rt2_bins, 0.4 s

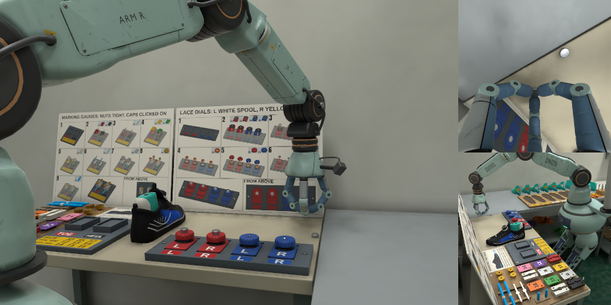R 578 -250 33, 1 0 -100, -50 86 -1, 10, tips 0 -13 132, 12 7 132, -12 6 132. Base. Camera -264 -337 265, 95 31 -10, 30 -95 -4

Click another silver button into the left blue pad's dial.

0 63 157 139 128 128 128 255 128 129 127 126 127 126 130 127 126 128 128 128
